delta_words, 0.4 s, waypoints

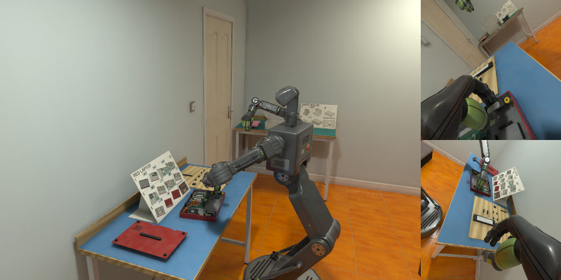R 286 561 2151, 0 100 0, -68 0 -73, 14, tips 15 32 124, 24 62 126, 7 62 125, -10 40 66, -21 39 60. L 40 829 1654, 7 95 31, -23 32 -92, 13, tips 15 -31 124, 24 -60 125, 6 -59 125, -10 -42 56, -22 -42 51. Base. Camera 877, 0 29 96, 100 0 0

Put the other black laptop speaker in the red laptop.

R right 0 open 1t500501500i500499500m500500501r500500499l500500499 L down 13 near 2 cw 1 close 13t500487496i499506498m500507497r499500501l500500500 B500500500
